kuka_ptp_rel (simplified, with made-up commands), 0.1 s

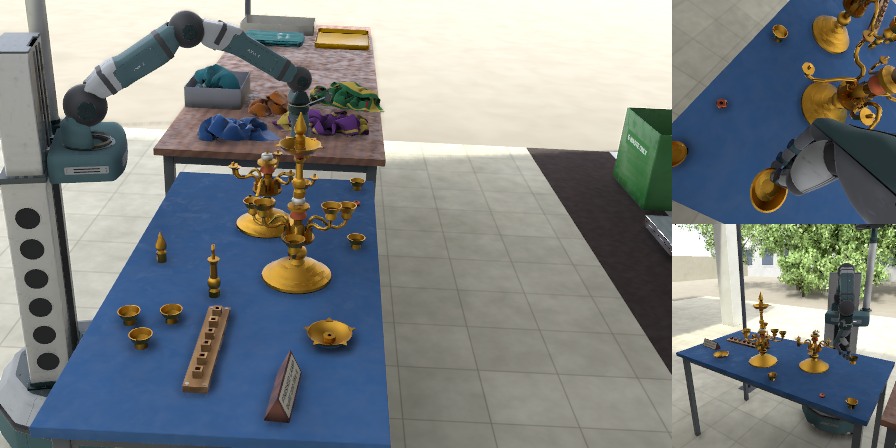R joints -8 49 72 58 123, 688 107 156, 26 55 -80, -33 -72 -61, 0, tips 15 39 124, 21 50 125, 4 52 125. Torso joints 582. Base. Camera 260 -2044 931, 22 88 -42, 97 -22 4

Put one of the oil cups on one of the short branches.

PTP_REL {A1 0.69, A2 -4.27, A3 4.54, A4 0.20, A5 6.44}
